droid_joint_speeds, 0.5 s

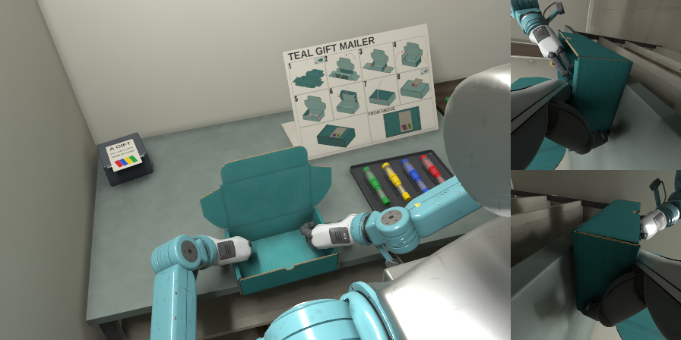R joints 73 15 -111 97 -8 -46 27, 496 63 875, 81 -3 -59, 3 100 -1, 9, tips 13 32 124, 21 58 123, 4 56 125. L joints 14 36 -8 98 73 -62 -100, 499 267 867, 62 -3 -78, 4 100 0, 4, tips 12 -36 123, 20 -56 122, 4 -55 125. Torso joints 343. Base. Camera -122 323 1666, 73 -15 -67, -27 -96 -7

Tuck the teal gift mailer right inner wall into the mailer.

[-0.08, -0.02, 0.01, -0.10, -0.08, 0.05, 0.02, 1.00, -0.002, -0.008, 0.004, 0.001, 0.005, 0.003, -0.001, 0.002, 0.000, 0.01, 0.00, 0.00, -0.01, 0.00, 0.00, -0.01, 1.00, 0.000, 0.000, 0.000, 0.000, 0.000, 0.000, 0.000, 0.000, 0.000, 0.000, 0.000, 0.000, 0.000]
